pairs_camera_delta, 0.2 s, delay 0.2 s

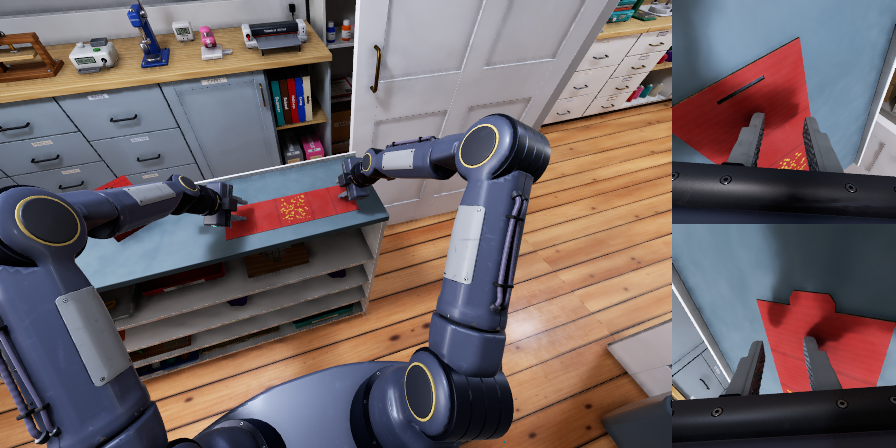R 16 -112 882, -40 15 90, 18 98 -8, 37. L -274 -40 823, 32 11 94, 4 -99 10, 37. Base. Camera 644, 0 -63 -78

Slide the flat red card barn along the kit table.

R: position x=+21 y=+54 z=-37 rotation rx=-0.9 ry=+0.2 rz=-0.2 grip=+1 | L: position x=+22 y=+54 z=-38 rotation rx=-0.7 ry=+0.4 rz=+0.1 grip=+1 | base forward=+0 left=+0 turn_left=+0.0
